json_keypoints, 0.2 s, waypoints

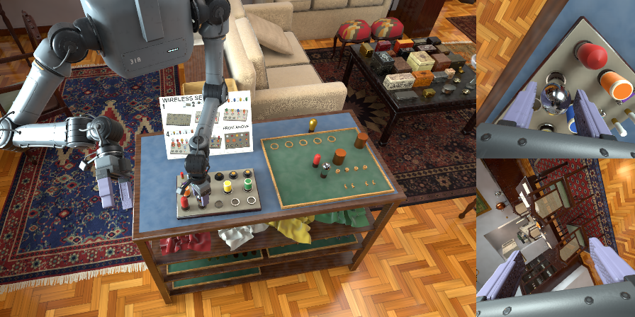R 525 -291 1295, 85 -22 -47, -37 38 -85, 94. L 361 -5 915, 1 0 -100, -99 -13 -1, 54. Base. Camera 1104 -262 2030, -57 33 -75, 50 87 0
{"right": {"points": [422.1, -264.8, 1351.7, 545.7, -312.7, 1343.6, 503.5, -269.5, 1246.9]}, "left": {"points": [359.9, -5.9, 1035.3, 324.4, -10.3, 914.9, 397.9, -0.4, 915.8]}, "base": [0.0, 0.0, 0.000]}

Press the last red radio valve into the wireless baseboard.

{"right": {"points": [422.3, -264.7, 1351.8, 546.0, -312.6, 1343.7, 503.8, -269.4, 1247.0]}, "left": {"points": [361.2, -2.5, 1064.3, 325.5, -6.9, 944.0, 399.0, 3.1, 944.7]}}
